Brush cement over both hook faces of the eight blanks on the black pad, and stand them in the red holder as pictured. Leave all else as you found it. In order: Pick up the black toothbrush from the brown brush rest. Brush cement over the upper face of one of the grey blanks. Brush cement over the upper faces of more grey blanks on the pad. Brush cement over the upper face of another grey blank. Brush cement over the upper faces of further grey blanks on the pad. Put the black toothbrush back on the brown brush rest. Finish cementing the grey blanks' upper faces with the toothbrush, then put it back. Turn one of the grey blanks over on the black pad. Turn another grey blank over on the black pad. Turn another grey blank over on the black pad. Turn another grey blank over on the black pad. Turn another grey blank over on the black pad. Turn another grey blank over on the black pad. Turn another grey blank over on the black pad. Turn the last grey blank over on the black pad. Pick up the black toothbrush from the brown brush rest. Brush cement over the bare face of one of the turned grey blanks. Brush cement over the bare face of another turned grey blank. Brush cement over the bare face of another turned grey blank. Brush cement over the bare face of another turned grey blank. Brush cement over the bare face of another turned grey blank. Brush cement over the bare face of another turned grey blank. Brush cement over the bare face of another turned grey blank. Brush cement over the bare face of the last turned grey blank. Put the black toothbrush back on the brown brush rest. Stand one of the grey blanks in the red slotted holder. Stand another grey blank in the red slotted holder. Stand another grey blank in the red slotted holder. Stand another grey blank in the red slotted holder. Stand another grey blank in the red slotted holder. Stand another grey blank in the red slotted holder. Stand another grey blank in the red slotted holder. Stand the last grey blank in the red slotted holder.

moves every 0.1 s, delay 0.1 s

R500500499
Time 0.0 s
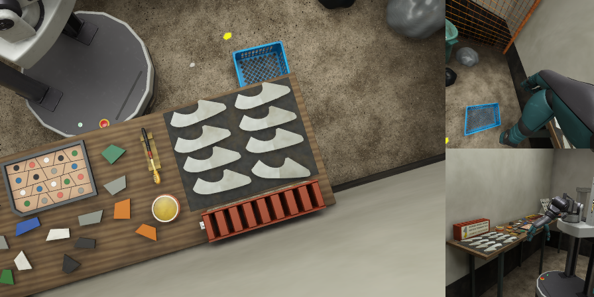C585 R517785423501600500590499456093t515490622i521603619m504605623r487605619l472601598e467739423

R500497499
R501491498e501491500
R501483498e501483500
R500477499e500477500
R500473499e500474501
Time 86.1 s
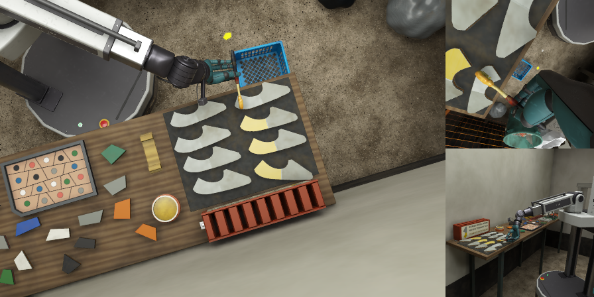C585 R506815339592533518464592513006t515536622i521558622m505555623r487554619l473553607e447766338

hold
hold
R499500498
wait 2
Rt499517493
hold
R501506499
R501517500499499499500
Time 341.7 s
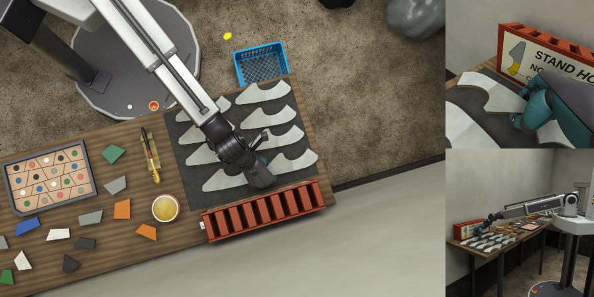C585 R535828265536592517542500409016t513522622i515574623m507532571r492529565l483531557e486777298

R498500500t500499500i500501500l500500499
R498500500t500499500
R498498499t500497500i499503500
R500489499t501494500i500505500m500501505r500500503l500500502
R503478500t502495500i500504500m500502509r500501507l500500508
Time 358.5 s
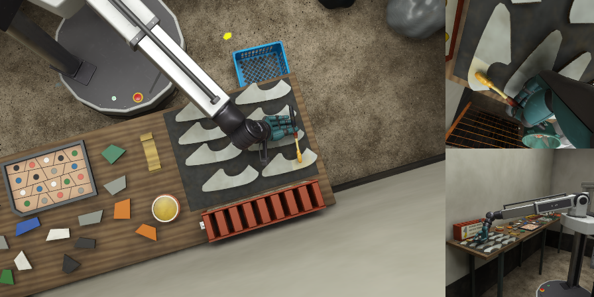C585 R548821292594528519470595509006t514536622i521557622m504556623r487554620l472555607e491774301

R506500488
R537500507
R551500521
R544500526
R513500527
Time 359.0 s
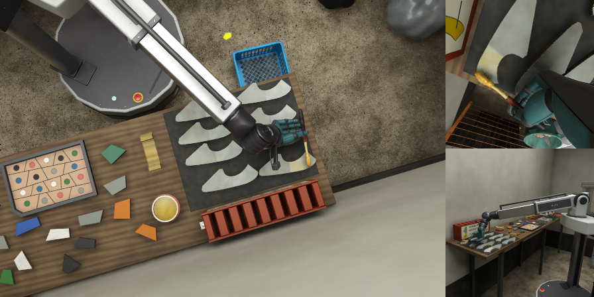C585 R563821296594528519470595509006t514536622i520557622m504556623r487554620l472555607e505774303

R481500523
R465499499
R463500473
R466501464
R475500469
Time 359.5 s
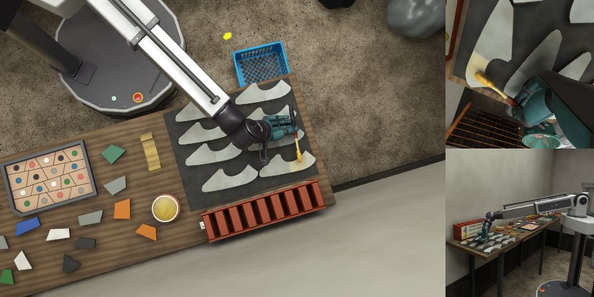C585 R548821292594528519470595509006t514536622i520557622m504556623r487554620l472555607e491774301

R506500488
R537500507
R550501521
R544501526
R514500528
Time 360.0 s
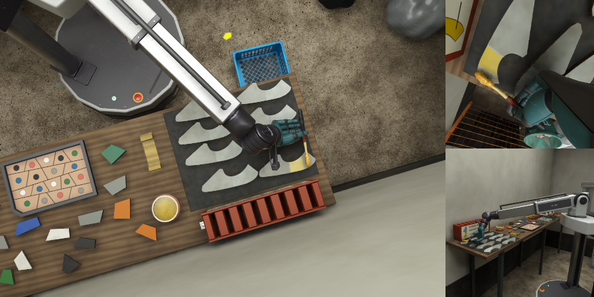C585 R563821296594528519470595509006t514536622i520557622m504556623r487554620l472555607e505775303

R481499523
R465499498
R466500475
R479501477
R493500491t502518493i500495499
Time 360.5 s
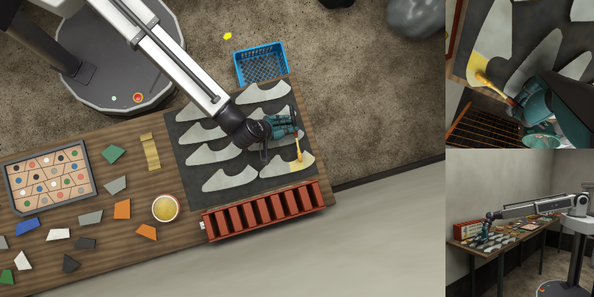C585 R550821294594528519470595509006t514536622i520557622m504556623r487554620l472555607e493774303

hold
hold
R483500484500501501500
R472500471
R497500483
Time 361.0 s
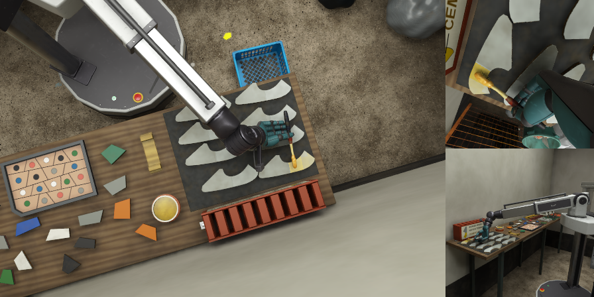C585 R545821290594529518469595509006t514536622i521558622m504556623r487554620l472555607e491774301

R533500504
R549501519
R544501526
R514500527
R481499523
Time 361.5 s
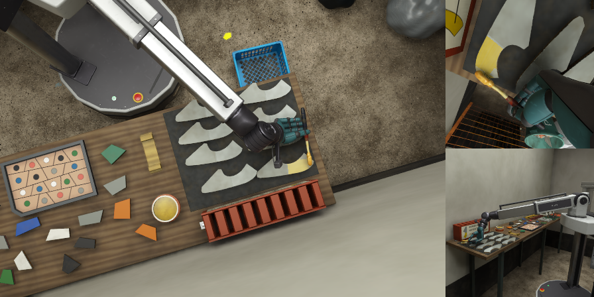C585 R561821297594529518469595509006t514536622i521558622m504556623r487554620l472555607e503774305

R465499499
R463500473
R466501464
R475501469
R506500488
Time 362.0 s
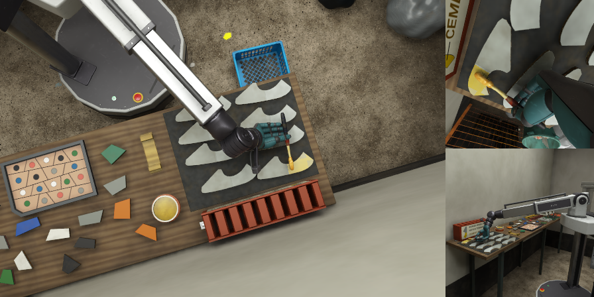C585 R543821287594529518469595509006t514536622i521558622m504556623r487555620l472555607e487774297

R537500507
R551501520
R544501526
R513500528
R481499523
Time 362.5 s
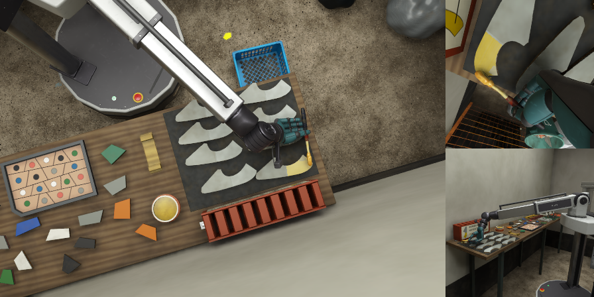C585 R561821296594529518469595509006t514536622i521558622m504556623r487555620l472555607e503774302

R465499499t503517493m500496498r501495498
R464500474
R468500467
R473498473
R479488481
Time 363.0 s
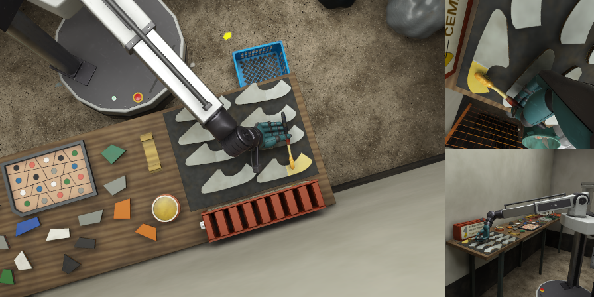C585 R543820288594529518469595509006t515536622i521558622m504556623r487554620l472555607e487774298

R481479486
R472480487500501500500r500498499
R461487486
R456493486501501500500
R454496485501502500500
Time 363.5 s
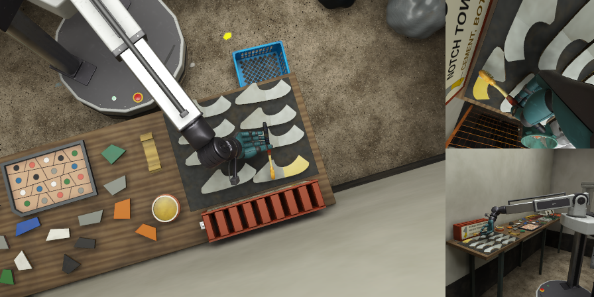C585 R527812281594529517469595509006t516537622i521559622m504556622r487553619l472555607e475767294

R453497485
R452497485501501500500
R453496485501501501500
R454497485501501501500t500517493i500492498r500499500
R453497485500501500500
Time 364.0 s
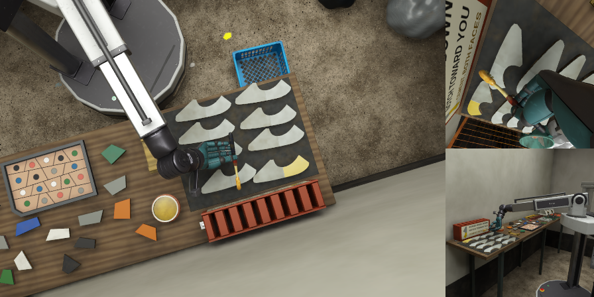C585 R499810272594529515469594512006t516537622i521559622m504556622r487553619l472555607e448764287

R454497485500502500500
R453496485
R454496486501501501500
R454497485
R454497485501501500500
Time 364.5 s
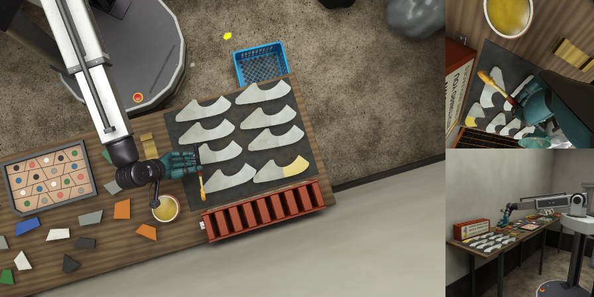C585 R475809265595529513469594513006t516537622i521559622m504556623r487553619l472555607e430763282

R454496485501502500500r501497499
R455497485
R461504486
R470512487500501500500
R484517490
